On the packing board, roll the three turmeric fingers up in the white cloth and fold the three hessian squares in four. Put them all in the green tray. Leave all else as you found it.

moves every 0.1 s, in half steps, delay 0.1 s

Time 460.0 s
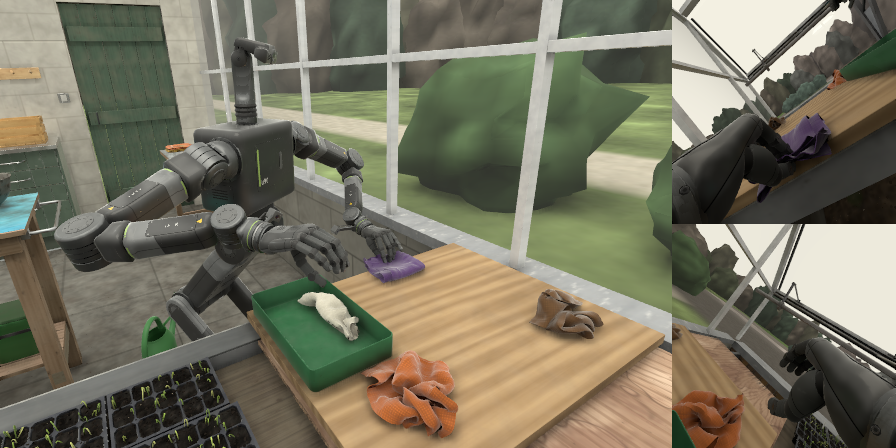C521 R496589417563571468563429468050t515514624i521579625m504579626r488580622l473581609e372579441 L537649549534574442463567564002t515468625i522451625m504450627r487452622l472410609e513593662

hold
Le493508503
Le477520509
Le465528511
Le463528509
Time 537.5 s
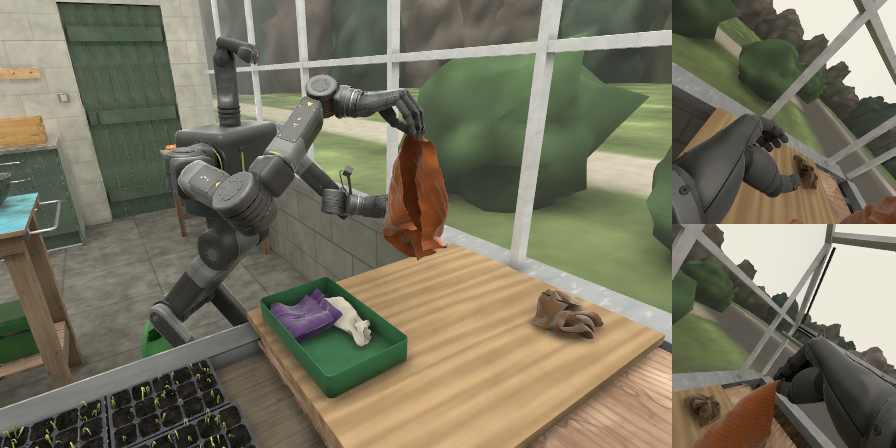C521 R545533471565574483569433473000t515539625i522551626m504547626r488547622l472549609e456559434 L550597516571517432431500428050t515486625i521420626m504420625r487420622l473419609e505616602

hold
hold
hold
hold
hold
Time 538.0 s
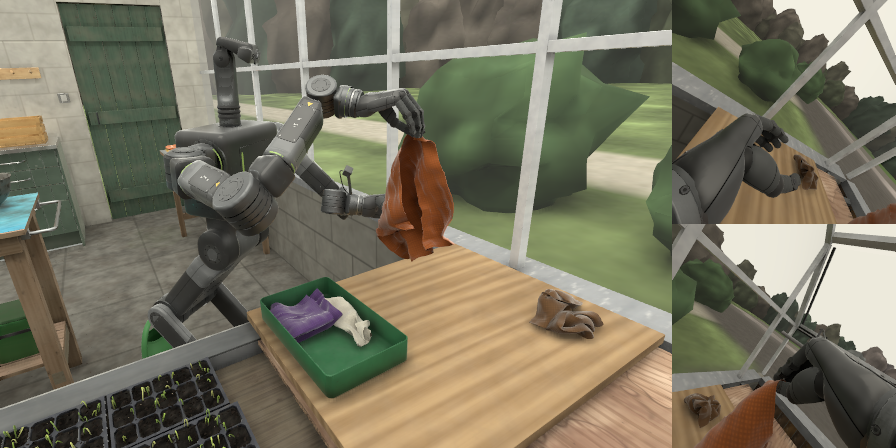C521 R545533471565574483569433473000t515539625i522551626m504547626r488547622l472549609e456559434 L550597516571517432431500428050t515486625i521420626m504420625r487420622l473419609e505616602

hold
hold
hold
hold
hold
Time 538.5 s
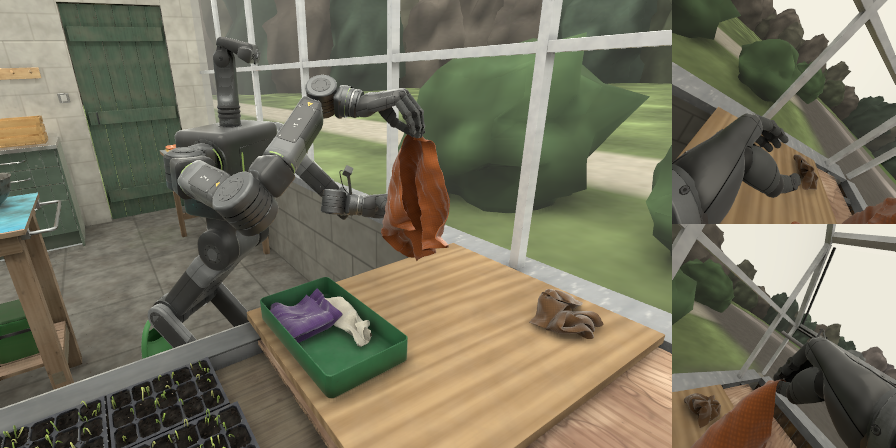C521 R545533471565574483569433473000t515539625i522551626m504547626r488547622l472549609e456559434 L550597516571517432431500428050t515486625i521420626m504420625r487420622l473419609e505616602

hold
hold
hold
hold
hold
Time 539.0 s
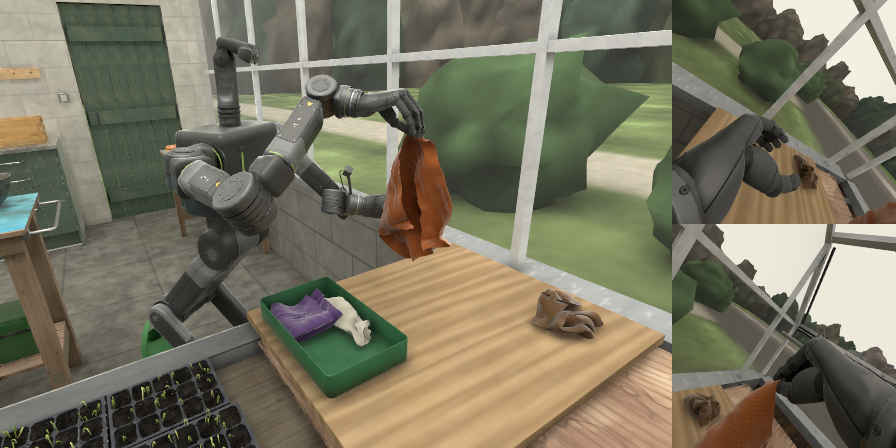C521 R545533471565574483569433473000t515539625i522551626m504547626r488547622l472549609e456559434 L550597516571517432431500428050t515486625i521420626m504420625r487420622l473419609e505616602

hold
hold
hold
hold
hold
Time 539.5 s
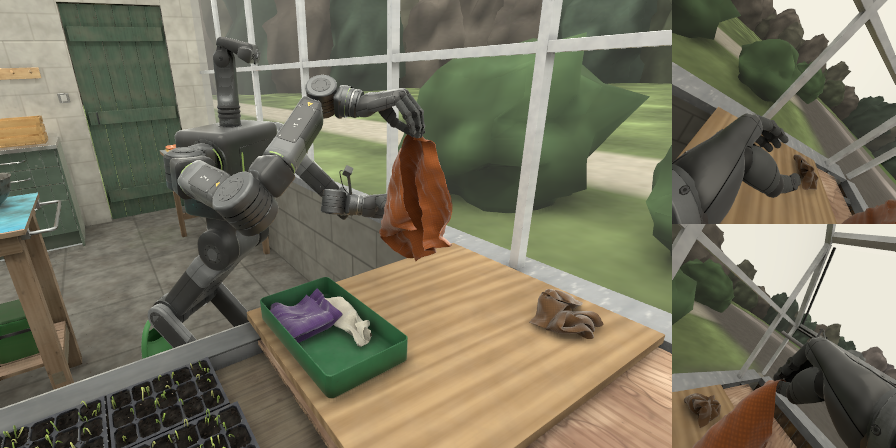C521 R545533471565574483569433473000t515539625i522551626m504547626r488547622l472549609e456559434 L550597516571517432431500428050t515486625i521420626m504420625r487420622l473419609e505616602

hold
hold
hold
hold
hold
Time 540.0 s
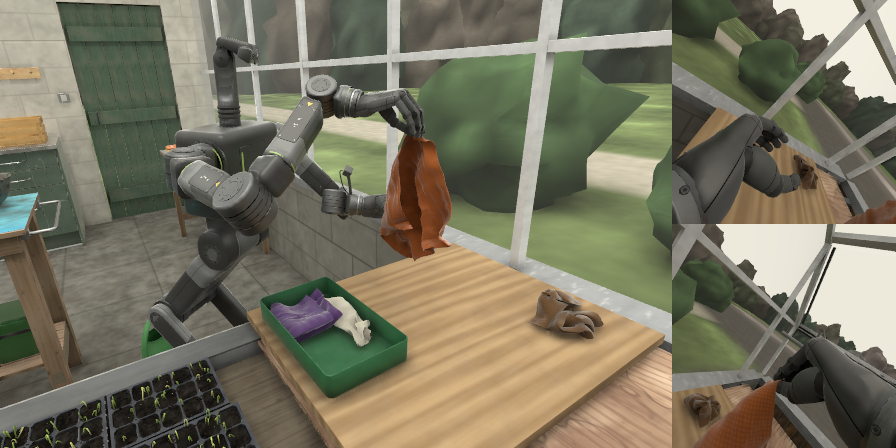C521 R545533471565574483569433473000t515539625i522551626m504547626r488547622l472549609e456559434 L550597516571517432431500428050t515486625i521420626m504420625r487420622l473419609e505616602

hold
hold
hold
hold
hold
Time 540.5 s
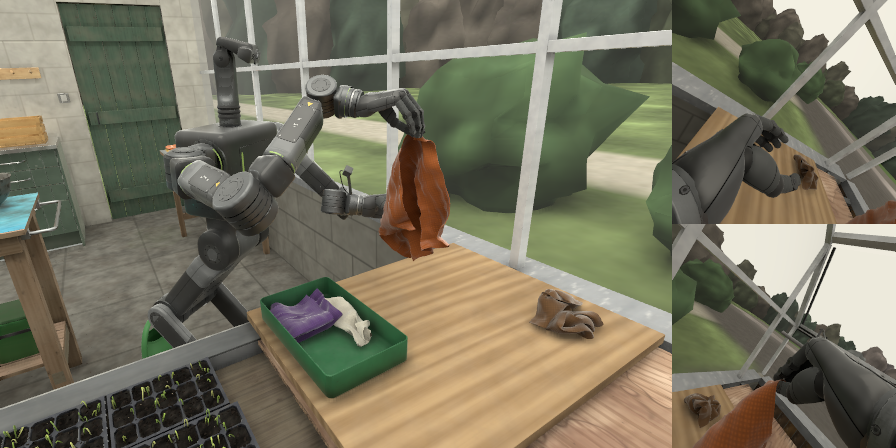C521 R545533471565574483569433473000t515539625i522551626m504547626r488547622l472549609e456559434 L550597516571517432431500428050t515486625i521420626m504420625r487420622l473419609e505616602

hold
hold
hold
hold
hold
